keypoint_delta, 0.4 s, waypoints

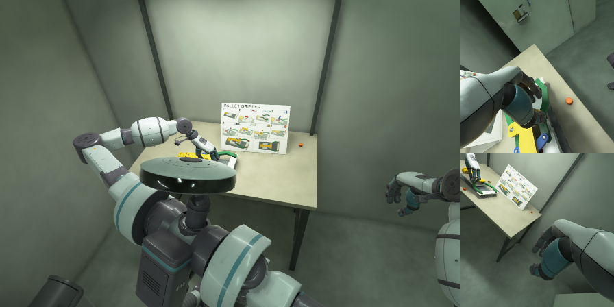R 502 690 486, 0 100 0, -1 0 100, 28, tips 22 33 153, 34 82 155, 9 82 154. L -183 971 1015, -1 100 0, -97 -1 26, 33, tips 22 -30 153, 34 -85 154, 9 -82 154. Base. Camera 1075, -4 67 74, 100 6 0

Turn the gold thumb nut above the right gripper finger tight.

R499500500501500495501500504t500500500m500500500 L505500527496500501505499499t497498500i500500500m500498501 B500500500
